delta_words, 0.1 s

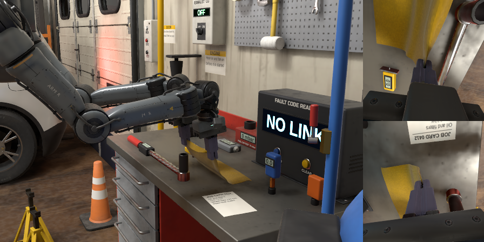R 99 389 1221, 13 99 6, -89 14 -42, 3. L 15 391 1392, 12 99 6, -89 14 -44, 3. Base. Camera 493, 0 22 98, 100 0 0

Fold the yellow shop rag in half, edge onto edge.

R left 1 up 51 away 4 tipaway 2 ccw 1 tipright 5 close 2 L left 4 up 49 away 5 tipaway 3 ccw 1 tipright 5 open 3 B500500500
